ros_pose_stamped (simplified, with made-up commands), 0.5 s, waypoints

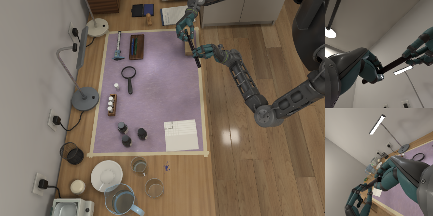R 561 -83 266, -27 95 -16, 96 26 -6, 11, tips 14 32 125, 24 58 126, 6 57 125, -10 41 61. L 532 11 251, 97 22 -1, 3 -18 -98, 12, tips 15 -32 124, 24 -59 126, 6 -60 125, -10 -43 56. Base. Camera 624 813 1243, 6 -47 -88, -100 0 -7
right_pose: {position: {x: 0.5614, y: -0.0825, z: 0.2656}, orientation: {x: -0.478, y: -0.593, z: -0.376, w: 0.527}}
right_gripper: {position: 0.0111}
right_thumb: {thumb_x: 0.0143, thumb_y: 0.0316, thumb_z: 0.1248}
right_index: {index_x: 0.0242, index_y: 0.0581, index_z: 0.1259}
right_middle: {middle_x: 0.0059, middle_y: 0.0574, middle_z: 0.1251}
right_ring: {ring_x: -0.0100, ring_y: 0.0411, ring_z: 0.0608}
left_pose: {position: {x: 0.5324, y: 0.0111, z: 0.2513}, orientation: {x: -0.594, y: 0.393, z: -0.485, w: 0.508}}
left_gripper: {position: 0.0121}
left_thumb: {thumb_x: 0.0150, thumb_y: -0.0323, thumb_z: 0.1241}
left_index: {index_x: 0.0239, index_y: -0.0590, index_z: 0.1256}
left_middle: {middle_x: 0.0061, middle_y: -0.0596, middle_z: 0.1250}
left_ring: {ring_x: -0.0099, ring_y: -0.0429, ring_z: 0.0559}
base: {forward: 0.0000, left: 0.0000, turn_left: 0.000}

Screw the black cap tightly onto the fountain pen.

right_pose: {position: {x: 0.5615, y: -0.0805, z: 0.2656}, orientation: {x: -0.696, y: -0.300, z: -0.086, w: 0.647}}
right_gripper: {position: 0.0000}
right_thumb: {thumb_x: 0.0163, thumb_y: 0.0366, thumb_z: 0.1238}
right_index: {index_x: 0.0234, index_y: 0.0546, index_z: 0.1249}
right_middle: {middle_x: 0.0058, middle_y: 0.0557, middle_z: 0.1248}
right_ring: {ring_x: -0.0099, ring_y: 0.0411, ring_z: 0.0613}
left_pose: {position: {x: 0.5321, y: 0.0115, z: 0.2511}, orientation: {x: -0.594, y: 0.393, z: -0.485, w: 0.508}}
left_gripper: {position: 0.0005}
left_thumb: {thumb_x: 0.0175, thumb_y: -0.0468, thumb_z: 0.1199}
left_index: {index_x: 0.0228, index_y: -0.0508, index_z: 0.1234}
left_middle: {middle_x: 0.0062, middle_y: -0.0542, middle_z: 0.1232}
left_ring: {ring_x: -0.0099, ring_y: -0.0430, ring_z: 0.0558}
base: {forward: 0.0000, left: 0.0006, turn_left: 0.000}
